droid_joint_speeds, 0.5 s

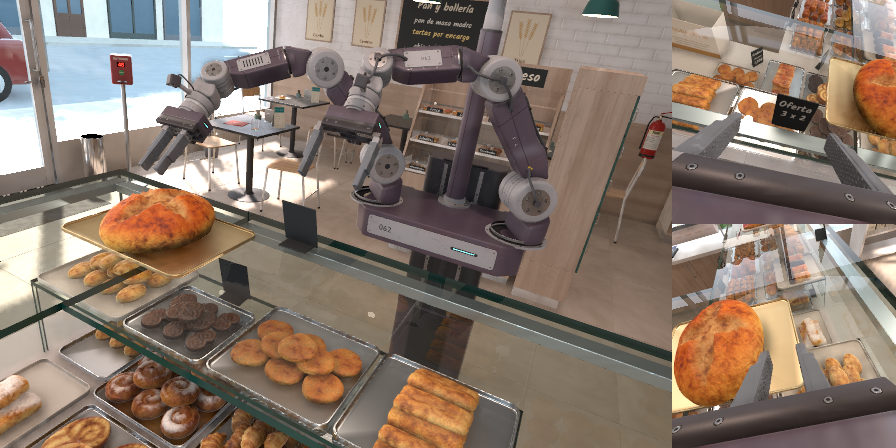R joints 51 32 77 53 49 -80, 529 -525 87, 77 0 -64, 0 -100 -1, 33. L joints -61 22 77 -40 65 75, 423 -154 130, 66 2 -75, 3 -100 0, 110. Torso joints 926. Camera 1183 241 400, -82 -40 -40, -48 87 10

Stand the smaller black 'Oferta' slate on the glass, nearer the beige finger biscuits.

[-0.07, 0.38, -0.38, 0.14, -0.07, -0.05, 0.70, 0.02, 0.18, -0.05, -0.14, -0.12, 0.14, 0.00, 0.000]
